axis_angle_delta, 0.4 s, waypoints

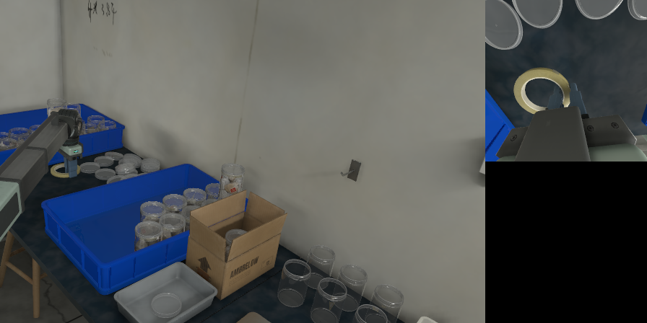R 659 626 62, 2 0 -100, 0 -100 0, 17. Camera -34 -773 852, 70 58 -41, 68 -72 14

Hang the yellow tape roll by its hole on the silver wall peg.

position: 1.3 -4.5 14.4; rotation: 0.01 -1.00 0.00 11.9; gripper: 1.2
